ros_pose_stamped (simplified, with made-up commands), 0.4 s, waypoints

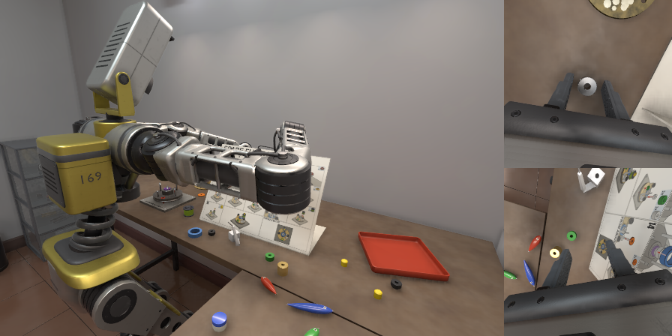R 298 -357 147, -10 14 -98, 83 56 0, 54. L 574 -90 24, 11 -32 -94, -95 -31 0, 45. Base. Camera -273 -723 453, 75 60 -28, 63 -78 1
right_pose: {position: {x: 0.2976, y: -0.3569, z: 0.1468}, orientation: {x: -0.467, y: -0.880, z: -0.039, w: 0.078}}
right_gripper: {position: 0.0543}
left_pose: {position: {x: 0.5740, y: -0.0903, z: 0.0245}, orientation: {x: 0.798, y: -0.577, z: 0.139, w: 0.101}}
left_gripper: {position: 0.0451}
base: {forward: 0.0000, left: 0.0000, turn_left: 0.000}

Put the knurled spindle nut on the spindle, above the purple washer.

left_pose: {position: {x: 0.5735, y: -0.0904, z: 0.0223}, orientation: {x: 0.798, y: -0.577, z: 0.139, w: 0.101}}
left_gripper: {position: 0.0051}
